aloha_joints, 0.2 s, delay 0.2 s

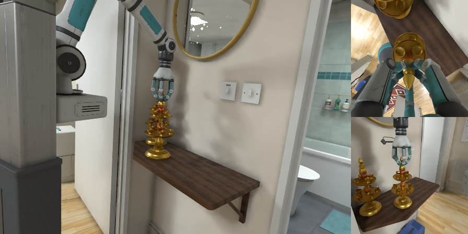R joints 19 10 115 0 55 105, 490 -143 306, -1 0 -100, -55 -83 0, 20, tips 0 -18 146, 16 -6 145, 9 15 146, -11 15 146, -18 -5 147. Torso joints 732. Base. Camera -397 -694 384, 87 46 -16, 48 -87 9
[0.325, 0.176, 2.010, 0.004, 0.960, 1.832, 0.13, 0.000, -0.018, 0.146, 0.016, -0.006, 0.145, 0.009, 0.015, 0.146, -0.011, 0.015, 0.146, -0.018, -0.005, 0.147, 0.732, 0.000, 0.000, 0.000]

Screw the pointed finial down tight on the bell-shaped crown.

[0.326, 0.172, 2.015, 0.004, 0.960, 1.926, 0.04, 0.000, -0.001, 0.136, -0.002, 0.014, 0.130, -0.009, -0.002, 0.131, -0.006, -0.013, 0.129, 0.009, -0.005, 0.130, 0.732, 0.000, 0.000, 0.000]
